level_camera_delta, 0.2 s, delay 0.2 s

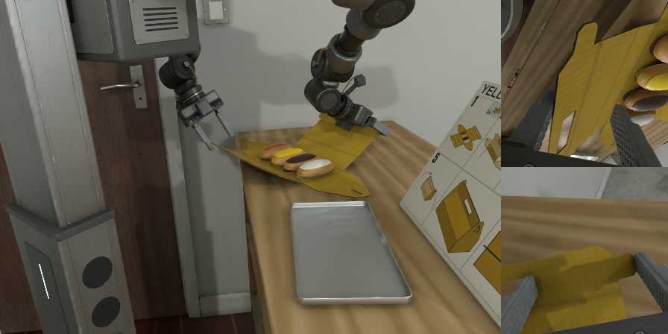R 319 329 1142, 72 56 41, 50 0 -87, 99. L -100 324 1084, 48 87 -12, 80 -38 46, 56. Base. Camera 422, -2 35 94, 100 5 0

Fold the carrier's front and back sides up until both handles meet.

R511519506490500519511 L487527493501500498499
